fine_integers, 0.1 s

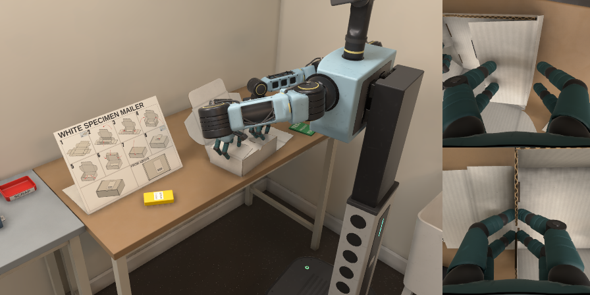R 424 -82 46, -14 0 -99, 2 100 -1, 0, tips 19 -6 131, 19 7 130, -19 7 130, -19 -7 130. L 420 146 95, 9 -32 -94, 1 95 -32, 56, tips 18 36 131, 19 -35 131, -19 -36 131, -19 36 131. Base. Camera -428 1284 991, 52 -67 -53, -78 -62 1
42433,-8183,4554,-270,-29982,91,0,1851,-630,13055,1857,736,13044,-1857,673,13021,-1857,-718,13022,41983,14572,9527,-77,30066,-4899,5557,1841,3634,13098,1857,-3543,13103,-1857,-3563,13100,-1857,3562,13116,0,0,0

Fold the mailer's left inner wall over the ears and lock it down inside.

42236,-8156,2416,-277,-31039,-9,0,1879,259,12645,1857,-606,12401,-1857,-625,12406,-1857,591,12439,42039,14625,9323,-46,30065,-4775,5200,1841,3640,13094,1857,-3158,13145,-1857,-3555,13096,-1857,3545,13120,8,19,0
